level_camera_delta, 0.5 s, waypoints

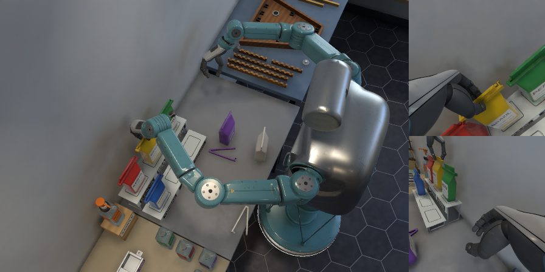R -52 1430 1034, 1 89 -45, -100 0 -2, 28, tips 15 25 124, 21 68 125, 5 68 125. L -311 1324 676, 0 100 0, 90 0 -44, 11, tips 15 -35 124, 20 -60 125, 4 -61 125. Base. Camera 1641, -6 89 45, 100 6 0

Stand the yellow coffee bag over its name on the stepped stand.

R500500500500500500501t500500500i500500500m501500500 L500518502502499499489t502483494i500512496m500505498 B500500500
